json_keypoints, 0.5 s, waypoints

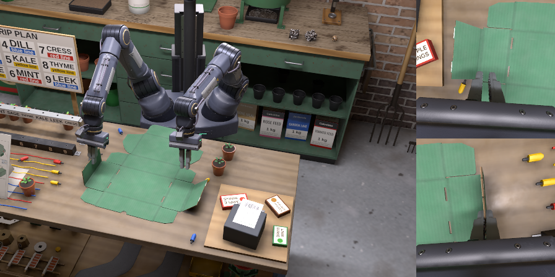R 521 -387 883, 28 -10 -96, -34 -94 0, 2. L 609 -33 934, 35 -2 -94, -33 -94 -11, 10. Base. Camera 1892 -64 2160, -76 7 -65, 6 100 4
{"right": {"points": [487.5, -374.6, 998.1, 524.4, -376.2, 883.4, 516.8, -396.9, 883.3]}, "left": {"points": [566.6, -30.8, 1046.4, 603.9, -47.1, 932.5, 613.8, -19.0, 935.7]}, "base": [0.0, 0.0, 0.000]}

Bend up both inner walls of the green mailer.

{"right": {"points": [470.2, -367.2, 997.5, 506.8, -369.2, 882.8, 500.0, -388.2, 882.7]}, "left": {"points": [512.7, -5.6, 1056.8, 551.8, -30.3, 945.6, 558.5, -11.5, 945.6]}, "base": [-0.1, -0.1, 0.000]}
